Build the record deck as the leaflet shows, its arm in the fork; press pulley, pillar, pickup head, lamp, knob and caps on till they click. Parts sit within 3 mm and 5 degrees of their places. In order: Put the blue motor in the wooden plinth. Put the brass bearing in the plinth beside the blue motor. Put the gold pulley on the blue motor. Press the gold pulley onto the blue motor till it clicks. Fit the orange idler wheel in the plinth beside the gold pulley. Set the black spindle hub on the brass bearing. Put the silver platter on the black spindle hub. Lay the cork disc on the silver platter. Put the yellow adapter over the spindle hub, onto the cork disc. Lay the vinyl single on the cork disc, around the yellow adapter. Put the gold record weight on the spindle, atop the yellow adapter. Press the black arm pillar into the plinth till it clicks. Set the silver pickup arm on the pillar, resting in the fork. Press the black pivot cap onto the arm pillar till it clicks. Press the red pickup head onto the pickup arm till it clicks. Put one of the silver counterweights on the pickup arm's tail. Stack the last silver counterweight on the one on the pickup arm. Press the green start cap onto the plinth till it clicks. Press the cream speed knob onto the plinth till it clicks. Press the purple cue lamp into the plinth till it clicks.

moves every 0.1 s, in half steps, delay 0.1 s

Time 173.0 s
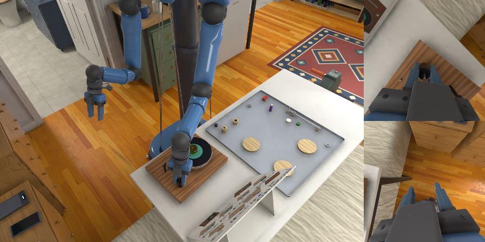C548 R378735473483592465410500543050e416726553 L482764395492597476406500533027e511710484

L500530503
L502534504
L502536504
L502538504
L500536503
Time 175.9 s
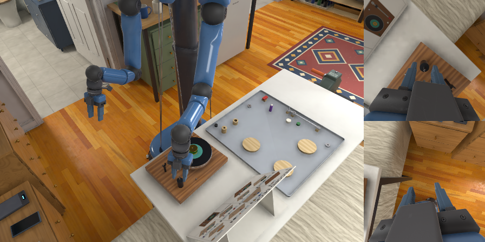C548 R378735473483592465410500543050e416726553 L483750395492596475405500532037e511710484

L587476561506484499500
L595498567506482499500
L597510568506482499500
L595514567506482499500
L595514567506482499500
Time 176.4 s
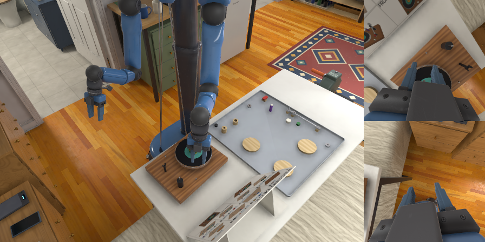C548 R378735473483592465410500543050e416726553 L506744411495597478402499518037e521719496

L595514567504482498500
L595514567501482498500
L595514567501480498500
L593512566498480499500
L593512566497482498500
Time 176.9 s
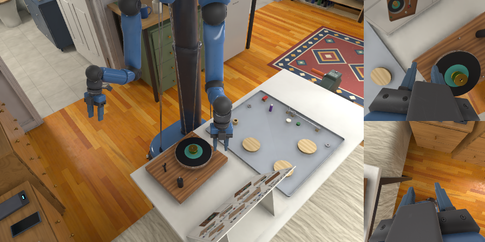C548 R378735473483592465410500543050e416726553 L532747428499598479400499501037e529726512

L595514567500482497500
L595514567501482498500
L593512566501482498500
L595512567502482497500
L595514567502482497500
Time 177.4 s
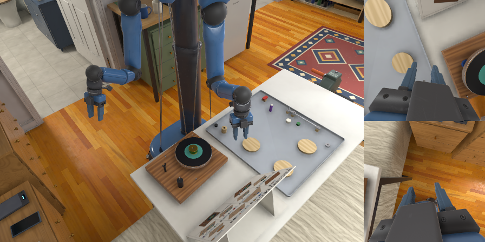C548 R378735473483592465410500543050e416726553 L557750446503598478401500484037e532729527

L595514567504480498500
L594512568507480497500
R500500500 L595512567507482497500
L595514567506482499500
L594514568507482500500
